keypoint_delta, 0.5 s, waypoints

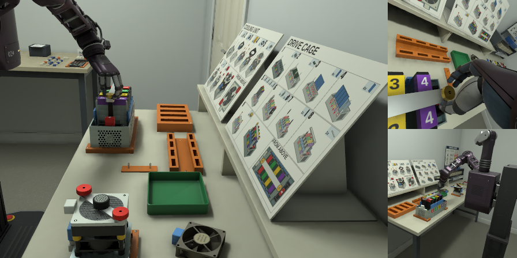R -236 282 960, 0 100 0, 80 0 -61, 37, tips 12 15 105, 20 64 105, 5 64 105, -8 34 55, -18 33 50. Base. Camera 458, 2 37 93, 100 -6 0

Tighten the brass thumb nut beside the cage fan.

R490460500495500504505500496t501495500i500505500m500505500r500501499l500500500 B500500500
